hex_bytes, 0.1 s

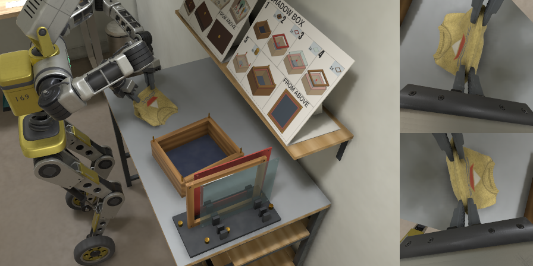R -269 1057 1221, 42 89 18, 82 -29 -50, 8. L -214 1056 1310, 10 93 -36, -82 28 50, 8. Base. Camera 1945, 0 72 70, 100 0 0

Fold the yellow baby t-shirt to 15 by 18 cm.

7F37AB81E7DD8097F5F497F68508208307FF80CECC800800800
